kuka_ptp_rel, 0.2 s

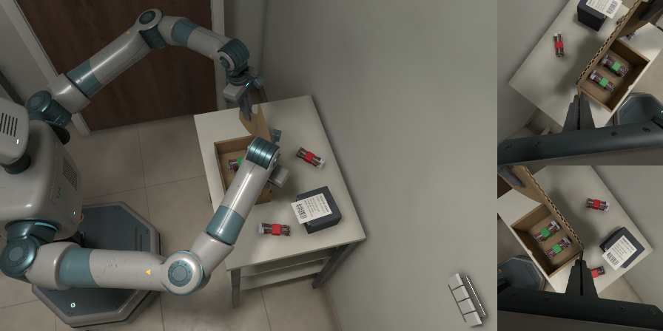R joints 100 18 -73 70 -89 99 2, 733 -70 188, 14 16 -98, 78 -63 0, 2. L joints 107 34 -86 82 -80 93 11, 708 187 187, 17 -13 -98, -63 -77 -1, 2. Torso joints 521. Base. Camera 571 -599 1296, 9 47 -88, 99 -13 3

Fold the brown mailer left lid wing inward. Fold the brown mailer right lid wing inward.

R: PTP_REL {A1 0.27, A2 0.36, A3 -0.67, A4 3.48, A5 -1.60, A6 -0.60, A7 10.90}
R: GRIP(0.1)
L: PTP_REL {A1 0.63, A2 -0.18, A3 -0.77, A4 2.19, A5 -1.22, A6 -0.49, A7 10.49}
L: GRIP(0.0)
